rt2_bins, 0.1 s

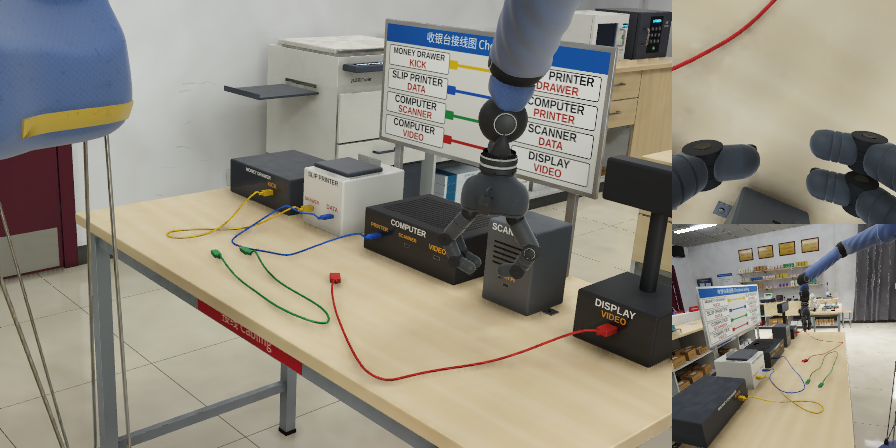R 624 -507 913, 2 2 -100, -26 97 1, 33, tips 0 -28 159, 15 27 160, -15 27 160. Base. Camera -562 -1204 1426, 72 63 -31, 67 -74 4

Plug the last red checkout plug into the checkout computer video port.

0 129 147 127 127 127 136 200 128 128 128 128 128 128 128 128 128 128 128 128
